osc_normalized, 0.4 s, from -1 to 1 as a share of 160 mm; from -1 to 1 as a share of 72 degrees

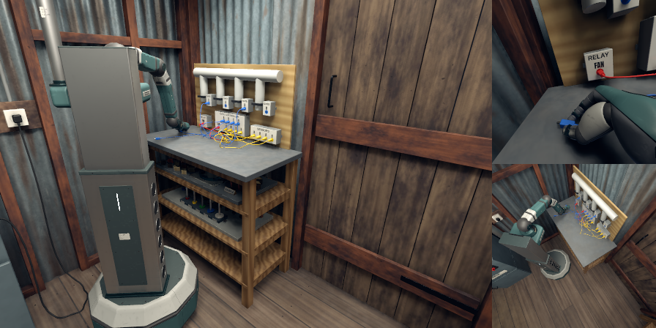R 737 -128 863, 70 39 -59, 49 -87 0, 1, tips 15 35 124, 16 57 125, 7 44 64. Base. Camera -1179 -460 1325, 93 -7 -35, -7 -100 1

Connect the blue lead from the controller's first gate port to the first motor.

[-0.098, -0.019, 0.326, 0.058, 0.006, -0.035, 1.00, 0.000, 0.000, 0.000, 0.000, 0.000, 0.000, 0.000, 0.006, -0.002, 0.000, 0.000, 0.000]
